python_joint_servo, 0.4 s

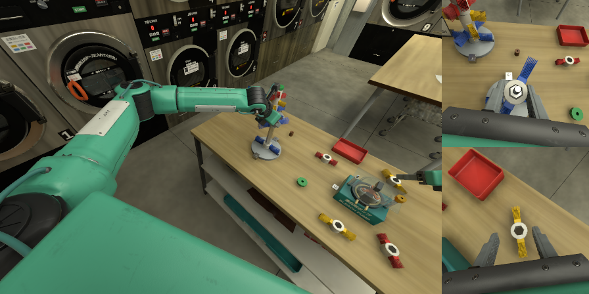R joints 41 52 -31 71 -109 65 -24, 728 -511 84, 49 23 -84, 42 -91 -1, 57. L joints 81 30 -90 91 -122 50 38, 733 35 178, 55 -37 -75, -56 -83 0, 36. Torso joints 661. Base. Camera 128 28 649, 61 26 -75, 39 -92 0
right.servo_j([0.716, 0.901, -0.540, 1.237, -1.894, 1.127, -0.426])
right.gripper.move(0.057)
left.servo_j([1.421, 0.517, -1.577, 1.594, -2.126, 0.869, 0.665])
left.gripper.move(0.036)
torso.move(0.661)
base.move(0.000, 0.000, 0.000)

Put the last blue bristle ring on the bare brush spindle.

right.servo_j([0.715, 0.901, -0.541, 1.237, -1.895, 1.125, -0.426])
left.servo_j([1.299, 0.494, -1.617, 1.524, -2.252, 0.771, 0.696])
left.gripper.move(0.027)
torso.move(0.662)
